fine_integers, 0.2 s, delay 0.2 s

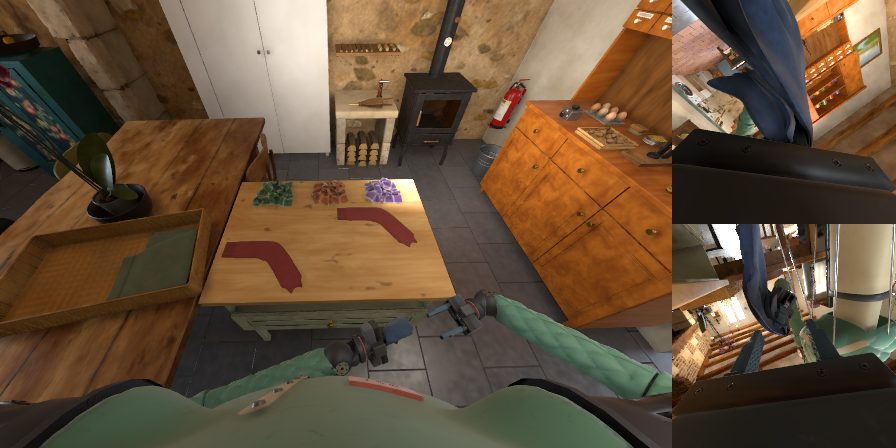R 355 -326 840, -35 94 0, -94 -35 0, 59. L 329 -204 871, 35 -94 0, 68 25 68, 4. Base. Head 0 50. Camera 132 -5 1610, 64 0 -77, 0 -100 0
35458,-32592,83999,-14654,10168,14726,5900,32910,-20400,87108,13169,8743,-3651,407,0,0,0,-15,8715

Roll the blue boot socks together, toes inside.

35469,-32594,83994,-14656,10161,14722,5900,32998,-20357,87061,13180,8732,-3636,0,3,2,-2,-20,8717
